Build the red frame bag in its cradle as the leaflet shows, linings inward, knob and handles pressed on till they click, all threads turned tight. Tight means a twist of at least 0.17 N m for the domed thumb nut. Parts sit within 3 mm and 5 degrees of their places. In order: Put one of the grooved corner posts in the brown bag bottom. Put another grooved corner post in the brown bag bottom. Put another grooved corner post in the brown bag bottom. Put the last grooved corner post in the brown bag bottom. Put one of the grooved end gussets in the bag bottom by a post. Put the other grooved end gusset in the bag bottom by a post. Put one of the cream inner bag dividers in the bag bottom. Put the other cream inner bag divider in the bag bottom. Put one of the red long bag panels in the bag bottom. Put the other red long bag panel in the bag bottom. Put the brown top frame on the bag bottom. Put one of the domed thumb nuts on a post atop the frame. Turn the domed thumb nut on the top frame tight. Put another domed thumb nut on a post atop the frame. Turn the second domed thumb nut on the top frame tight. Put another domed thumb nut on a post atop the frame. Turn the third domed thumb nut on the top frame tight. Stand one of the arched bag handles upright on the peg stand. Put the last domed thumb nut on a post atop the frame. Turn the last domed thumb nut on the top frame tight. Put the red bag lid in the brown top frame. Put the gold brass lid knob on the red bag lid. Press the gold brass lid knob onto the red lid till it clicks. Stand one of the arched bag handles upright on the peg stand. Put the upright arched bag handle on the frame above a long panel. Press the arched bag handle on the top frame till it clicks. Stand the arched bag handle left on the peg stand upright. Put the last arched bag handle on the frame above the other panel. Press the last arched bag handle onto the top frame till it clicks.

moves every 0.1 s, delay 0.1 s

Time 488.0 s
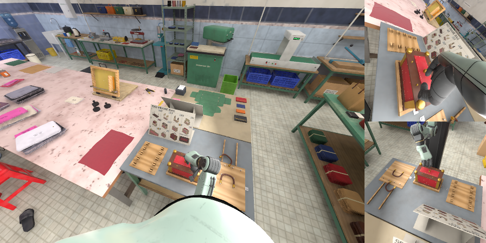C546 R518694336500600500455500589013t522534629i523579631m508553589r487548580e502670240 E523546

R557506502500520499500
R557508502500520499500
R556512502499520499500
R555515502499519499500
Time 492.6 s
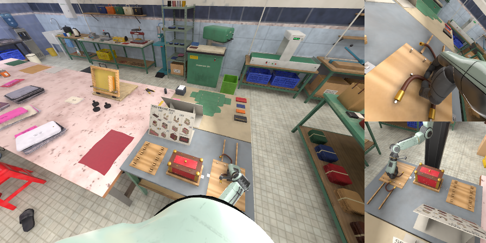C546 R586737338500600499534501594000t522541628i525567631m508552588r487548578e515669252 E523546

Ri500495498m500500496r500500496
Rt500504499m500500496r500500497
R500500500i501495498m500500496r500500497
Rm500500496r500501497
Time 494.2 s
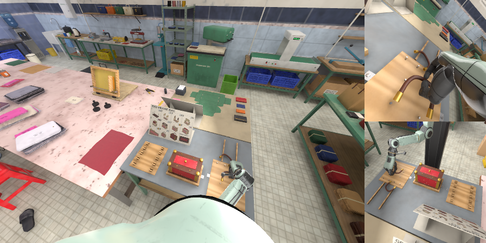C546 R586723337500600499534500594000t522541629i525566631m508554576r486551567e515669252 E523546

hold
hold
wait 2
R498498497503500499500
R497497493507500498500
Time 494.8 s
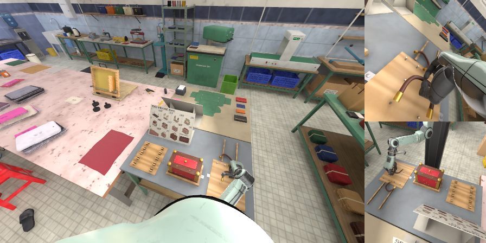C546 R586723337501600501534499594000t522541629i525566631m508554576r486551567e514669251 E523546

R496496489509500497500
R496496488509500497500
R496496488510500497500
R495496488512500496500
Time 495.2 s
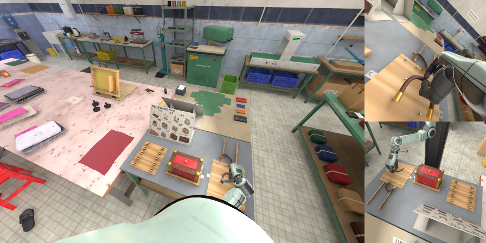C546 R584721333506599516534483593000t522541629i525566631m508554576r486551567e506670244 E523546

R495496487513500496500
R495496486513500496500
R494496485514500495500
R494496485515500495500
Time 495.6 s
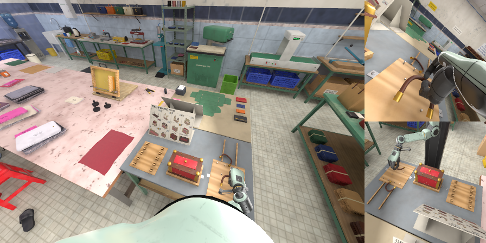C546 R582719328513593535532462587000t522541629i525566631m508554576r486551567e495670238 E523546

R494497485515501495500
R494497485515501495500
R495498485516500495500
R495498485516500495500
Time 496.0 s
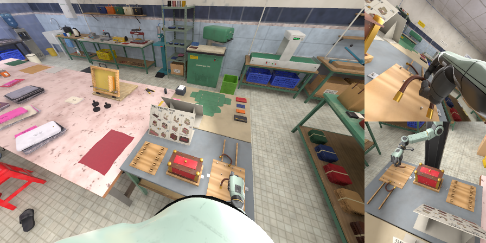C546 R580716322520580556528441575000t522541629i525566631m508554576r486551567e487669236 E523546

R495499486516500495500
R495499487516500495500
R495500488516500494500
R495500488516500494500
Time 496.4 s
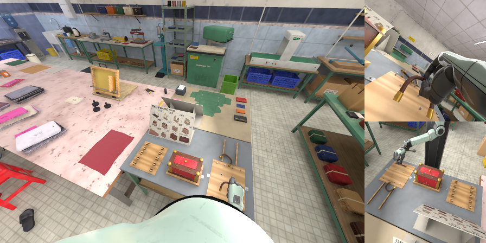C546 R578715316527562573522422558000t522541629i525566631m508554576r486551567e484668238 E523546

R496500489516500495500
R497501491515499496500
R497502492514499496500
R497501493513500496500
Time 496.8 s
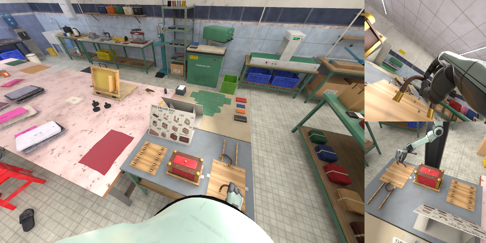C546 R577714312531541586516409538000t522541629i525566631m508554576r486551567e489669240 E523546

R497501494513500496500
R497502495512499496500
R498502496510499496500
R499502497509499497500
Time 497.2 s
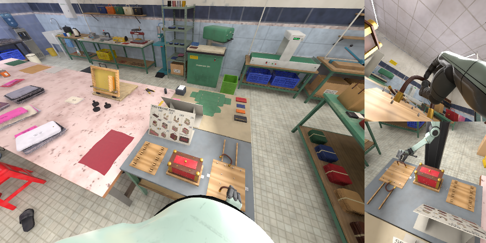C546 R576714309534523591510403521000t522541629i525566631m508554576r486551567e498670241 E523546

R499502499509499497500
R499502499507499498500
R500501500504499499500
R500500500
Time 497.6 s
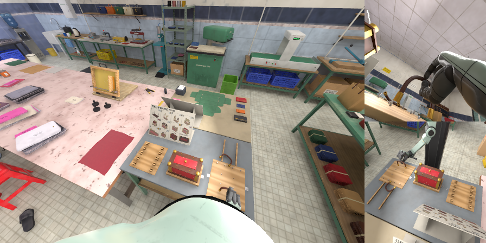C546 R575714309534512593506401510000t522541629i525566631m508554576r486551567e507670243 E523546

hold
hold
hold
R500502501501500500500
R500504500
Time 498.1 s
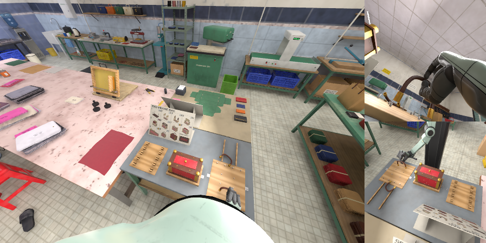C546 R575714309534511593506401510000t522541629i525566631m508554576r486551567e508670243 E523546

R500505500502500499500
R500505500502500499500
R500505501
R500504500
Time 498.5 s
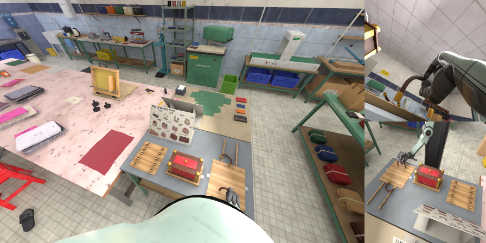C546 R575716309534508594505400507000t522541629i525566631m508554576r486551567e514670244 E523546

R500502499
R500501499
hold
R500501500
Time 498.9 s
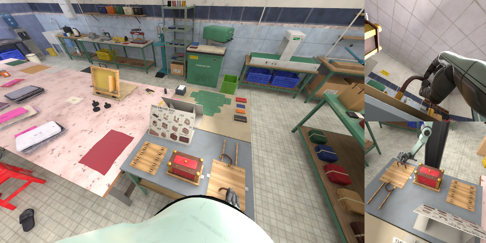C546 R575717309534508594505400507000t522541629i525566631m508554576r486551567e515670244 E523546

hold
hold
hold
R499501499t500503499i500498499
Rt500499500i500499500
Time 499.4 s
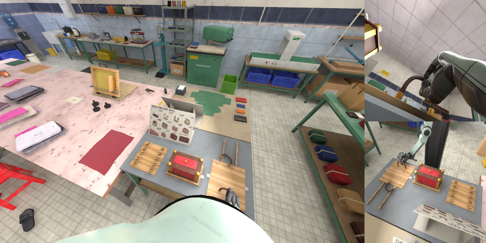C546 R575717309534509594505400507000t522541629i525566631m508554576r486551567e516670244 E523546

Ri500501500
hold
Rt500498500i500501499
Ri500501499
Rt500495500i499505499m500500501r500500501
Rt500493500i499511499m500499506r500498506
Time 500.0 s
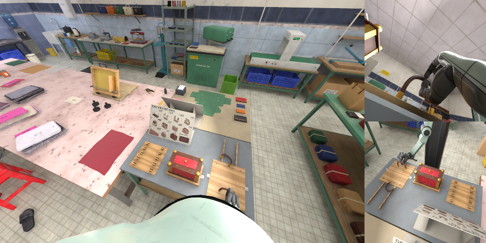C546 R575718308534509594505400507003t522539629i525569631m508554576r486551567e516670244 E523546

Rt500492500i498512500m500498509r500497508
Rt500495500i499507500m500498509r500497508
R500500499t500499500m499500507r500500506
R498500495m499500505r500500504
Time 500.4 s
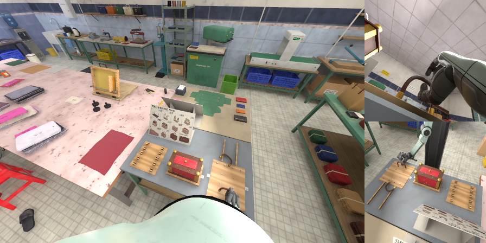C546 R575718308534509594505400507016t522531629i523580630m508552585r487548576e516669244 E523546

R497499491r500501503
R496499489
R496498488
R496499488
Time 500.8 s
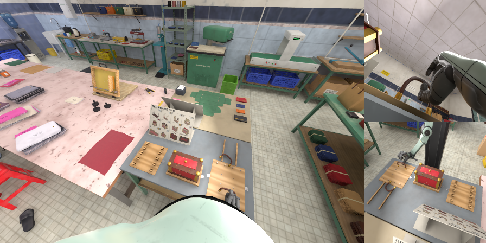C546 R574717304534509594505400507015t522532629i523580630m507552589r486549579e513670243 E523546

R496499490
R498496494497500501500
R499494497494500502500
R498492498492500503500
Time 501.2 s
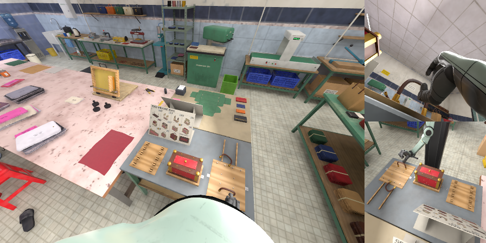C546 R572716301534512593506401511015t522532629i523580630m507552589r486549580e504670242 E523546

R499491498491500503500
R500490498490501503500
R500489499489501504500
R499488500487501505500
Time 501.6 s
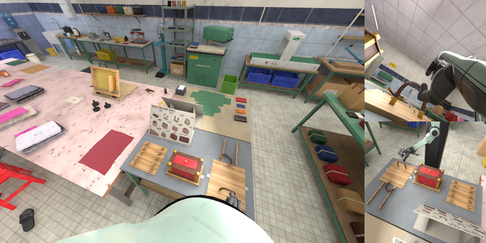C546 R572713300532528590511404526015t522532629i523580630m507552589r486549580e489669243 E523546

R499488500486501505500
R500487501486500505500
R501487502485500505500
R501488503484500506500
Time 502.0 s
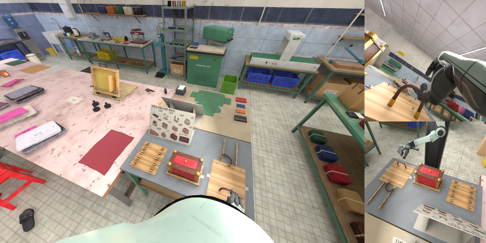C546 R572708300529550581519413546015t522532629i523580630m507552589r486549580e477667244 E523546

R501489503484501506500
R501489504484501505500
R501489505484500505500
R501491506484500506500
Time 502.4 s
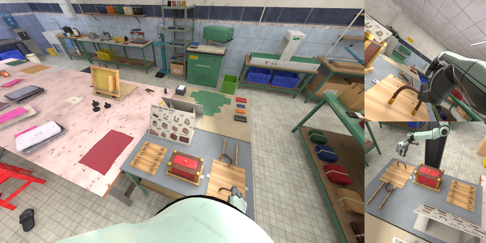C546 R572705301524572566527430566015t522532629i523580630m507552589r486549580e472665242 E523546

R502492506483500506500
R502493507483500506500
R502494507484501506500
R502495508485501505500
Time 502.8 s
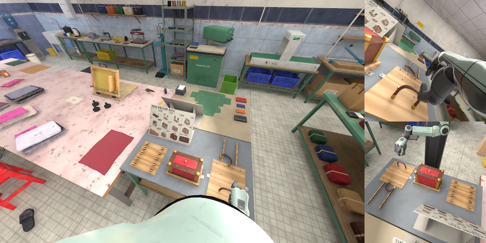C546 R573702303516588544533453582015t522532629i523580630m507552589r486549580e474666237 E523546

R503496508485500505500
R503498507486500505500
R503498507486500505500
R502498507487500505500
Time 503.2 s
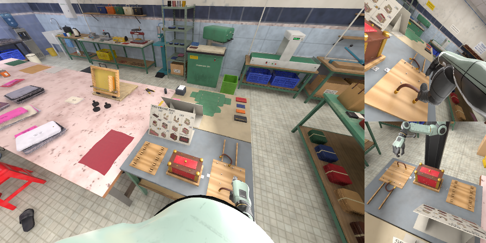C546 R574701305509597523536475590015t522532629i523580630m507552589r486549580e484668235 E523546

R502499506488500504500
R502500505489500504500
R501500505490500504500
R501499504492500503500
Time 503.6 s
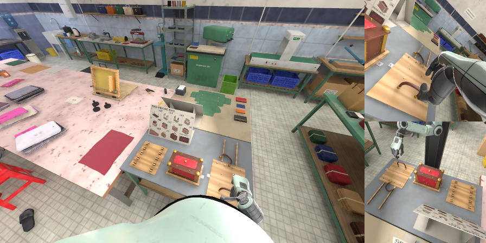C546 R574701307502600505538494593015t522532629i523580630m507552589r486549580e494670237 E523546

hold
R500500500
R500500499500500500500
hold
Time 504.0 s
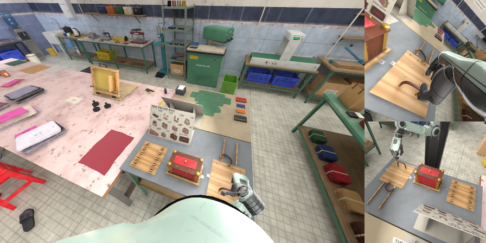C546 R574701307500600500538500593015t522532629i523580630m507552589r486549580e496670238 E523546

Ri500501502
Rt501495508i499508510m500501510
Rt500481518i498522518m499509532
Rt501468519i505537517m499541554
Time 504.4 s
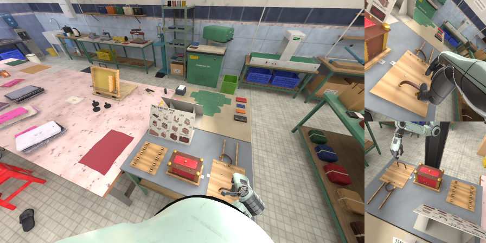C546 R574701307500600500538500593020t523530633i522585637m507552595r486549580e496670238 E523546

Rt498463511i507534508m501566549
Rm501564527
Rt497487499i505508499m502534506
Rt498494499m501515500
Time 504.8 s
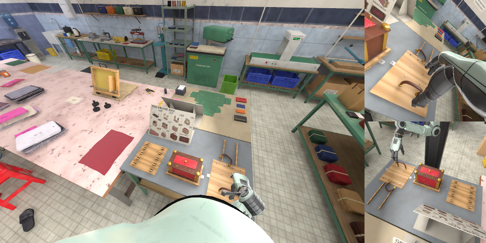C546 R574701307500600500538500593111t521491649i528623650m508618650r486549580e496670238 E523546

Rt499497499
hold
R500503500t500504502i500498501m500495500
R499510500500499500500t500508501i500495501m500491500
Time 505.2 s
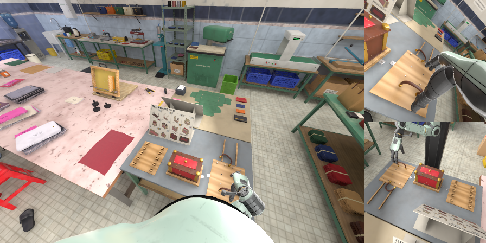C546 R574701307500600500538500593115t520487648i531625649m508626650r486549580e496670238 E523546

R499515500t500511501i500491501m500489500
R499515500t500511501i500490500m500489500
R500513500t500507500i500490499m500489500
R500511500t500506500i500491499m500489500
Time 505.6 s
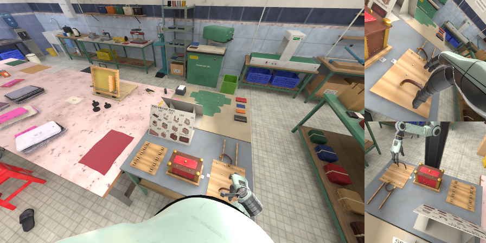C546 R574707307500600500537500593095t520498649i531614650m508612650r486549580e494670237 E523546

R500508499i500491500m500489500
Rt500502498i500490500m500489500
Rt500505499i500489500m500489500
Rt500508500i500489500m500489500
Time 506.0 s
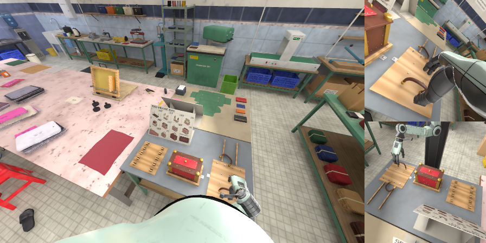C546 R574710307500600500537500593077t520504649i531601650m508598650r486549580e494670237 E523546

Rt500510500i500489500m500489500
Rt500511500i500489500m500489500
Rt500511500i500489500m500494500
Rt500511500i500495500m500495500
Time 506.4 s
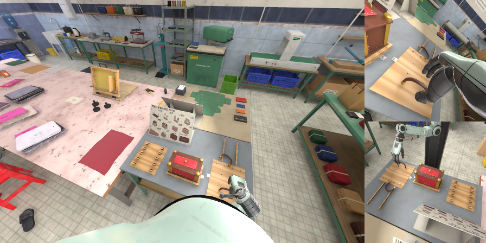C546 R574710307500600500537500593052t520516649i531588650m508585650r486549580e494670237 E523546

Rt500511500i500495500
Rt500511500
Rt500502499i500496499m500497499r500500499
Rt499499500i500499500m500499500r500499500
